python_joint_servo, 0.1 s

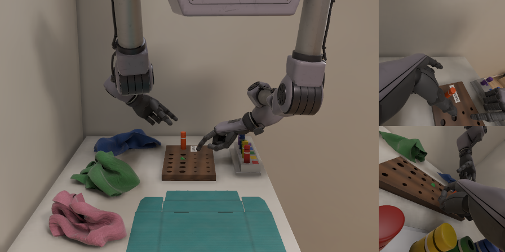R joints -1 -5 86 50 -64 -81, 426 -78 27, 18 27 -95, 39 86 32, 0, tips 32 78 94, 26 110 121, 5 40 64, -11 38 59, -27 36 54. L joints 22 -5 68 43 -69 0, 549 55 111, -30 -70 -65, -96 23 19, 71, tips 15 12 123, 26 -105 125, 5 -44 74, -11 -40 66, -27 -37 59. Torso joints 708. Base. Camera -1101 277 533, 95 -16 -25, -17 -99 0
right.servo_j([-0.024, -0.085, 1.505, 0.864, -1.125, -1.422])
right.gripper.move(0.000)
right.move_thumb(0.032, 0.078, 0.094)
right.move_index(0.026, 0.110, 0.121)
right.move_middle(0.005, 0.040, 0.064)
right.move_ring(-0.011, 0.038, 0.059)
right.move_little(-0.027, 0.036, 0.054)
left.servo_j([0.384, -0.079, 1.179, 0.758, -1.199, -0.003])
left.gripper.move(0.071)
left.move_thumb(0.015, 0.012, 0.123)
left.move_index(0.026, -0.105, 0.125)
left.move_middle(0.005, -0.044, 0.074)
left.move_ring(-0.011, -0.040, 0.066)
left.move_little(-0.027, -0.037, 0.059)
torso.move(0.708)
base.move(0.000, 0.000, 0.000)

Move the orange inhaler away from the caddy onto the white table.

right.servo_j([-0.024, -0.085, 1.506, 0.863, -1.124, -1.422])
right.move_index(0.027, 0.110, 0.121)
right.move_ring(-0.011, 0.037, 0.059)
right.move_little(-0.027, 0.037, 0.054)
left.servo_j([0.382, -0.079, 1.183, 0.758, -1.199, -0.002])
left.move_index(0.025, -0.105, 0.125)
base.move(-0.002, 0.001, 0.000)
